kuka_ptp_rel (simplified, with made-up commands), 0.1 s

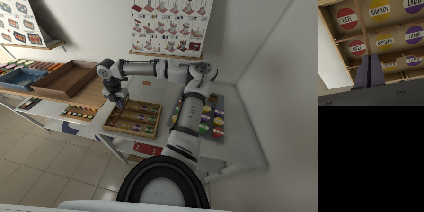R joints 25 106 -89 111 108 -85 93, 619 241 83, -6 1 -100, -13 -99 0, 3. Torso joints 606. Base. Camera 248 5 534, 65 4 -76, 6 -100 0

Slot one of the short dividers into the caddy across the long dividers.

PTP_REL {A1 -0.09, A2 -0.17, A3 -0.21, A4 -0.06, A5 -0.23, A6 0.12, A7 -0.01}
GRIP(0.0)
